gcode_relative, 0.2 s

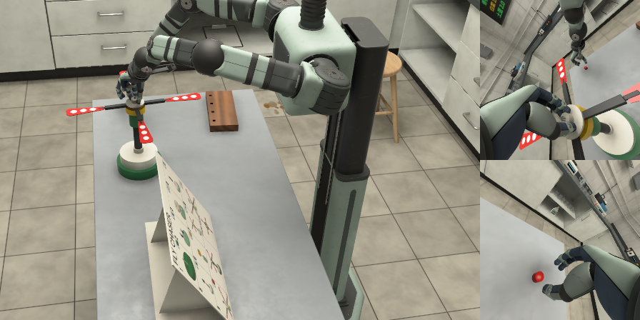R 538 -511 55, -1 0 -100, 85 -53 -1, 38, tips 12 14 104, 20 65 105, 6 64 105, -8 33 55. L 528 -172 265, 2 1 -100, -45 89 0, 15, tips 12 -18 105, 20 -44 105, 5 -47 106, -8 -36 47. Base. Camera 588 1469 1292, -19 -77 -61, -98 20 4

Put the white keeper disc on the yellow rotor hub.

T1 G91 G1 X0.0 Y0.0 Z0.0 A0.0 B0.0 C0.0 S38.3
T2 G91 G1 X0.0 Y0.0 Z0.0 A0.0 B0.0 C0.0 S18.7
T2 M100 (thumb) -0.3 1.3 0.1
T2 M100 (index) 0.2 -2.9 0.2
T2 M100 (middle) 0.0 -3.1 0.1
